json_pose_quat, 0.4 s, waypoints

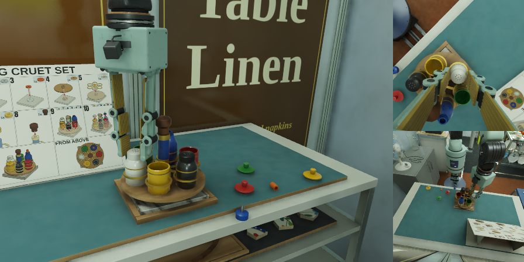R 771 275 141, 0 0 -100, 77 64 0, 42. Camera 174 451 381, 83 -45 -32, -47 -88 3
{"arm": {"position": [0.771, 0.275, 0.141], "rotation": [0.002, -0.422, -0.907, 0.001], "gripper": 0.042}}

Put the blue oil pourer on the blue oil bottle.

{"arm": {"position": [0.771, 0.275, 0.157], "rotation": [0.001, -0.422, -0.907, 0.000], "gripper": 0.044}}
